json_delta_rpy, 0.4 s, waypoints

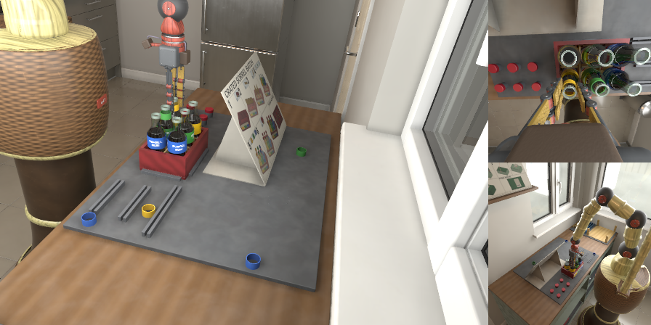R 428 10 171, 0 0 -100, -10 -100 0, 30. Base. Camera 747 -1034 649, -7 84 -53, 99 14 9

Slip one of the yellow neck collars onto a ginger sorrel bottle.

{"arm": {"position": {"x": 0.5, "y": -0.2, "z": -0.2}, "grip": 0.34}}
